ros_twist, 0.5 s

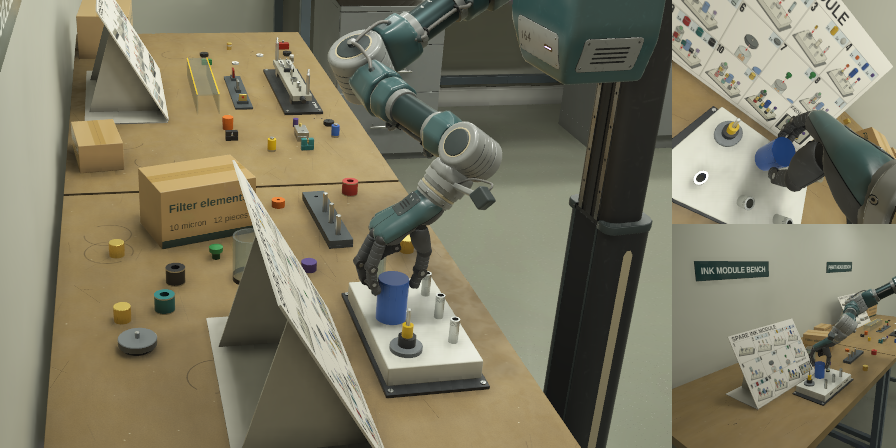R 398 206 99, 0 -1 -100, 100 -4 0, 46, tips 15 16 124, 24 77 125, 6 78 126, -10 43 56, -22 42 51. Base. Camera 891 1408 803, -28 -86 -43, -96 29 5

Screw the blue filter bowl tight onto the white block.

twist: {linear: {x: -0.001, y: -0.001, z: 0.000}, angular: {x: -0.01, y: 0.02, z: 2.11}}
gripper: {position: 0.037}
thumb: {thumb_x: 0.000, thumb_y: 0.009, thumb_z: 0.000}
index: {index_x: -0.002, index_y: -0.008, index_z: 0.000}
middle: {middle_x: 0.000, middle_y: -0.011, middle_z: 0.000}
ring: {ring_x: 0.000, ring_y: -0.007, ring_z: 0.022}
little: {little_x: 0.001, little_y: -0.005, little_z: 0.017}
cmd_vel: {linear: {x: 0.000, y: 0.000}, angular: {z: 0.000}}
